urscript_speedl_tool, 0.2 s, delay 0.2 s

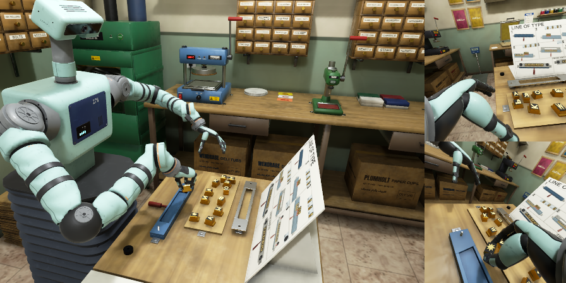R -85 561 883, -7 95 30, 97 -1 25, 9, tips 12 24 104, 14 55 105, 6 37 53. L 5 525 1097, 3 79 -61, -100 0 -6, 81, tips 13 10 103, 18 -89 104, 3 -90 105. Base. Camera 631, 1 40 92, 100 -1 0

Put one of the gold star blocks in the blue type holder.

speedl(in_tool([0.030, -0.027, 0.034, -0.54, 0.89, 0.76]), a=5) # right
rq_move(255) # right
set_thumb([0.000, 0.000, 0.000]) # right
set_index([0.000, 0.000, 0.000]) # right
set_middle([0.000, 0.000, 0.000]) # right
speedl(in_tool([0.000, 0.000, 0.000, 0.00, 0.00, 0.00]), a=5) # left
rq_move(0) # left
set_thumb([0.000, 0.000, 0.000]) # left
set_index([0.000, 0.000, 0.000]) # left
set_middle([0.000, 0.000, 0.000]) # left
set_base([0.000, 0.000, 0.00])
